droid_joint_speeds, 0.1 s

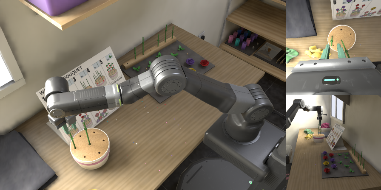R joints -56 64 27 0 88 56, 525 563 1055, 0 0 -100, 0 -100 0, 24. Torso joints 525. Base. Camera -121 824 1988, 45 -47 -76, -72 -69 0

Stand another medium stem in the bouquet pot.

[0.24, -0.33, 0.55, 0.00, -0.22, -0.24, 0.78, 0.000, 0.000, 0.000, 0.00]
